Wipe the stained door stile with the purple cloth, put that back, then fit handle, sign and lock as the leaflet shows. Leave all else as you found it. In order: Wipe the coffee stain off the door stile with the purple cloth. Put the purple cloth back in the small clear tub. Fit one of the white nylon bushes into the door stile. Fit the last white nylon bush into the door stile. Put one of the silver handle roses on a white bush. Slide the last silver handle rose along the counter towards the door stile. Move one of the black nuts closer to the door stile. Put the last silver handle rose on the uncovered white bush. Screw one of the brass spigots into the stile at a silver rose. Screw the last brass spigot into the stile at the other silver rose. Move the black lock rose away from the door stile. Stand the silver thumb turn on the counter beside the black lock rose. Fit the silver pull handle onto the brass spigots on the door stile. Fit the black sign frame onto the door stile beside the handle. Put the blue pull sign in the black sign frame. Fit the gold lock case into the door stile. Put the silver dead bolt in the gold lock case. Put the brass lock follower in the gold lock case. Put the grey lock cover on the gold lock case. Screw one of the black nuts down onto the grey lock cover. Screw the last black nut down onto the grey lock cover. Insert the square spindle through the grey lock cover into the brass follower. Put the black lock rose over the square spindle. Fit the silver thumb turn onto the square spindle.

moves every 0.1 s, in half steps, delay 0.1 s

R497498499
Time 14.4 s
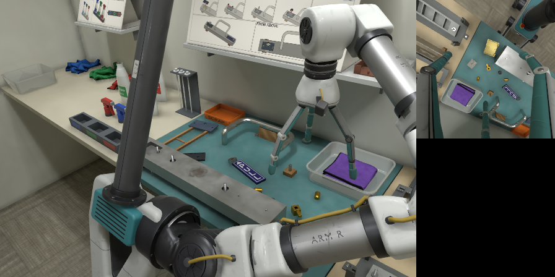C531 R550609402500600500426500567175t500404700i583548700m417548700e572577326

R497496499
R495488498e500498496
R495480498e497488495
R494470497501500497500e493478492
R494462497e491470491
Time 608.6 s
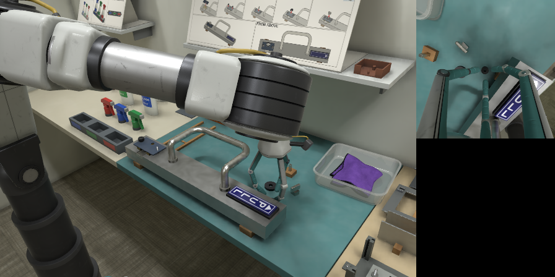C531 R534655427500600500431500428033t500477699i520511700m480511700e513542347

R496512502
R495528503
R495538503e502512517
R496536500
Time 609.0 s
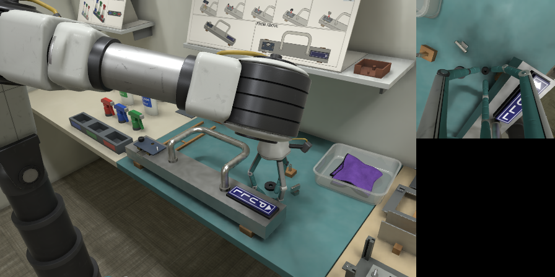C531 R534658427500600500431500428033t500477699i520511700m480511700e513543347

R497522499
R496512500
hold
hold
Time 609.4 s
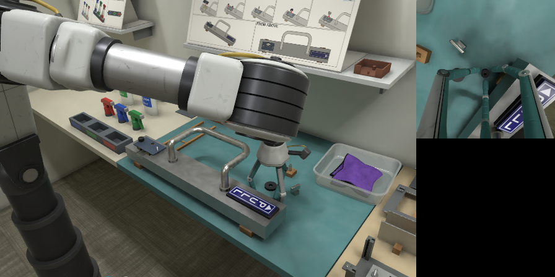C531 R534662427500600500431500428033t500477699i520511700m480511700e513545349

hold
Rt500502501i497499500m504498500
Rt500504501i495498500m505497500
Rt500505500m505497500
Rt500506500i495497500m506497500
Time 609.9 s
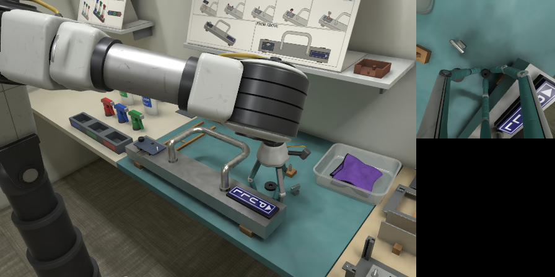C531 R534662427500600500431500428023t500481700i516509700m484509700e513545349

Rt500506500i495497500m505497500
Rt500505500i495497500m506497500
Rt500504498i495497498m506497497
Rt500509496i489493495m512493494
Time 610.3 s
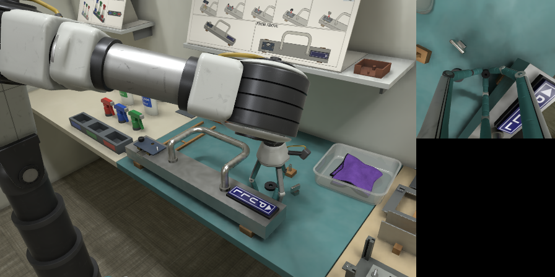C531 R534662427500600500431500428017t500485700i514508700m487507701e513545349

Rt500514495i482490492m518490492
Rt500514495i482490492m518489492
hold
hold
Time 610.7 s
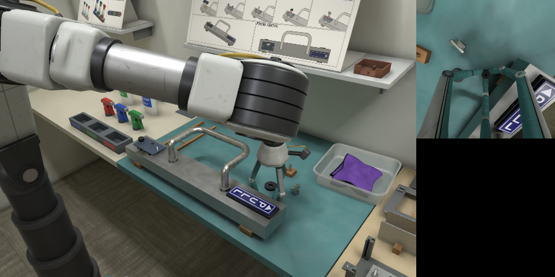C531 R534662427500600500431500428015t500486699i513507699m488507699e513545349

Rm518490493
hold
hold
hold
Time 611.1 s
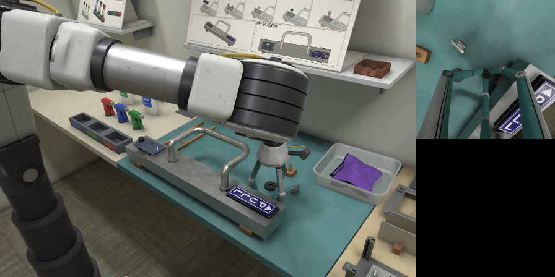C531 R534662427500600500431500428015t500486699i513507699m488507700e513545349

hold
hold
hold
Rt500512496i482492493m518489492
R497492499
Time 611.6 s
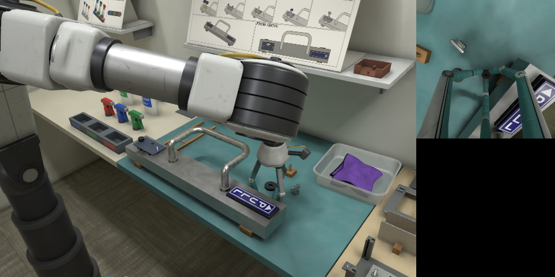C531 R534662427500600500431500428015t500486699i513507699m488508700e513545349

R497474499
R497450499
R497414499
R497384499
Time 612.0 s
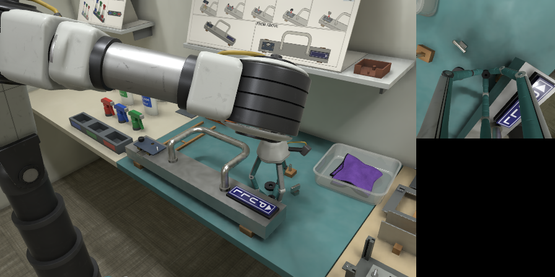C531 R534656427500600500431500428015t500486699i512508699m488507700e513542347

R497362499
R492354502
R474362514
R450380530e503466496
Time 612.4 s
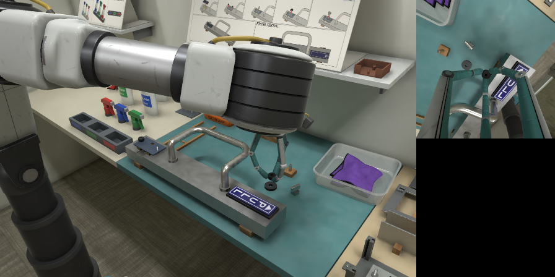C531 R533633428500600501431501428015t500486699i512508699m488507700e512535341

R418418549e510480522
R394454565e515496544
R378482573e518506558
R373494576
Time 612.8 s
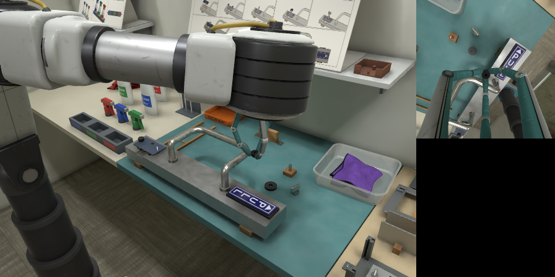C531 R518623437500600500431500428015t500486699i512508699m488507700e514533347

R371496577
R371498577
R369498578
R369498578e509518604
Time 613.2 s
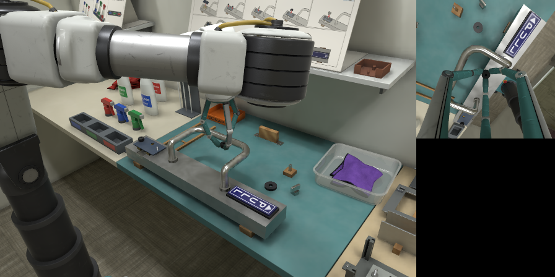C531 R497623450500600500431500428015t500486699i512508699m488507700e517536362

R369498578
R371498577
R370498575
R370498575
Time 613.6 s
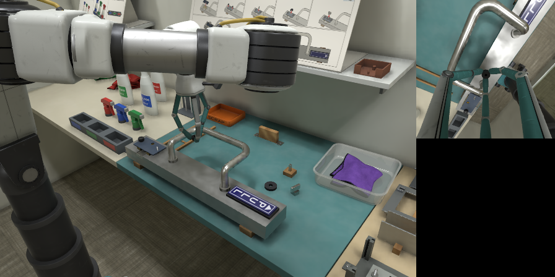C531 R479623461500600500431500428015t500486699i512508699m487507700e518539377

R369498578
R373500576e468518629
R380514572
R395534562
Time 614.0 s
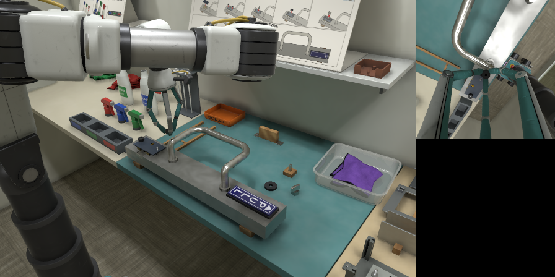C531 R458623474500600500431500428015t500486699i512508699m487507700e514543399

R427556542
R461570521
R487562505t500511497i482491493m520490492
R497544499
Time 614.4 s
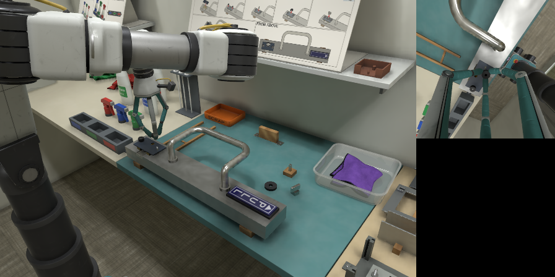C531 R447633481500600500431500428015t500486699i512508699m487507700e508549413

R497522499
R497510499
hold
hold
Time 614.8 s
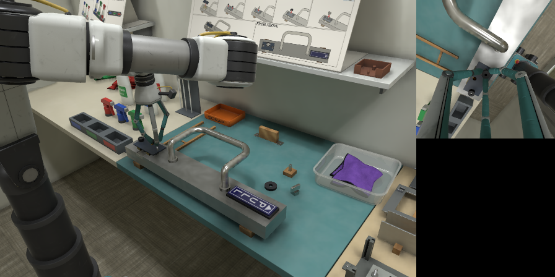C531 R447637480500600500431500428015t500486699i512508699m488507700e507552412

hold
R498498501
R497500504
hold
R496502502
R498508501
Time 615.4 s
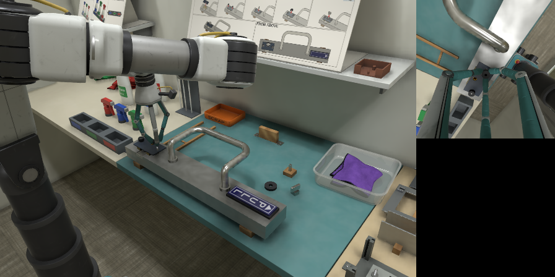C531 R447637481500600500431500428015t500486699i512508699m488507700e507552413

R497514499
R497518499
R497516499500498500500
R497512499500484500500
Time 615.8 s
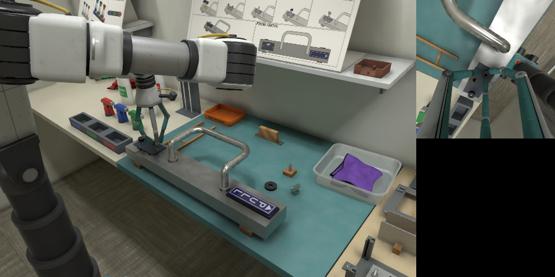C531 R447639481500600500431500428015t500486699i512508699m488507700e506553412

R497506499500470500500m520491492
R496502500500458500500
R496500502499452498500
R496498502499450498500
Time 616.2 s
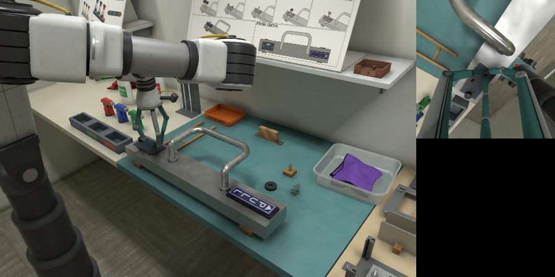C531 R447641481500600500443500418015t500486699i512508699m488507700e506553413

R498498501502454499500
R497502499500466500500
R497504499500478500500
R497506499500488500500
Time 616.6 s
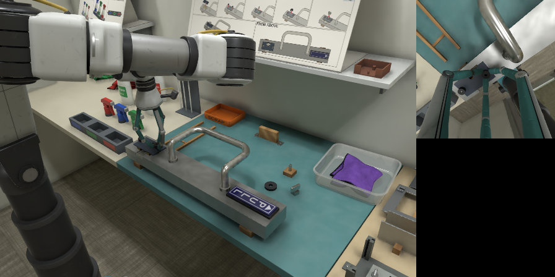C531 R447642481500600500465500406015t500486699i512508699m488507700e506551414

R497506499500492500500
hold
hold
hold
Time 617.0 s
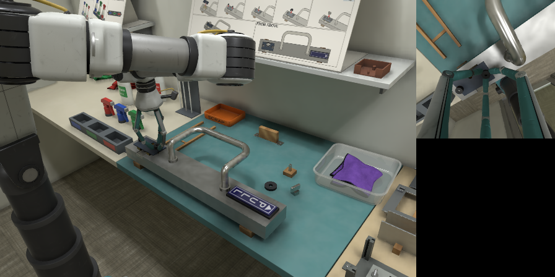C531 R447642481500600500469500405015t500486699i512508699m488507700e506551414

hold
Rt499510497i484492494m518492493
R497502499500508500500t499509497
R497502499500544500500t499509497i485493494m517492493
R497502499500584500500t499509497
